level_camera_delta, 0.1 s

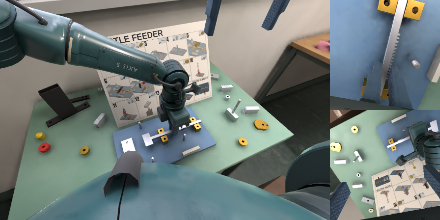R 139 100 289, 0 100 0, -98 0 -21, 110. L 29 413 262, 5 100 -6, 39 -8 -92, 11. Base. Head -12 50. Camera 1257, 0 77 64, 100 0 0

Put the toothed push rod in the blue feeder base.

R500500500 L500504499508500504489 B500500500
